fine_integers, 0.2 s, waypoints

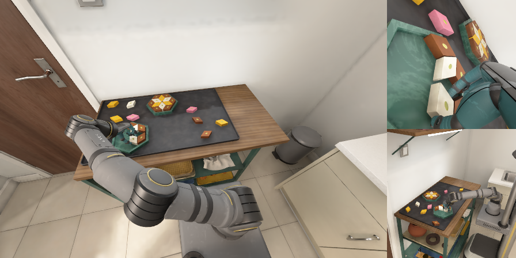R 409 348 36, -11 -22 -97, 89 -45 0, 21, tips 13 16 104, 13 62 105, 6 37 56. Base. Camera 14 146 528, 62 -12 -77, -19 -98 0
40914,34819,3579,25506,15647,-3260,2089,1280,1567,10429,1277,6159,10526,569,3673,5580,0,0,0

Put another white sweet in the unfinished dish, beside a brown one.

40854,34815,4734,25506,15647,-3258,2541,1282,1313,10429,1279,6453,10551,568,3674,5725,-5,-6,-3
